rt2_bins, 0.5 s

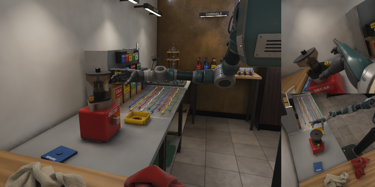R 619 -245 984, 48 82 -30, 87 -42 24, 96, tips 15 -10 124, 27 146 94, 4 102 125, -12 103 121, -39 123 85. Base. Camera 183 675 1167, 32 -92 -25, -94 -33 -1

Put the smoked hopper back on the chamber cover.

0 109 96 133 128 128 128 0 128 128 128 128 128 128 128 128 128 128 128 128 128 128 128 128 128 128
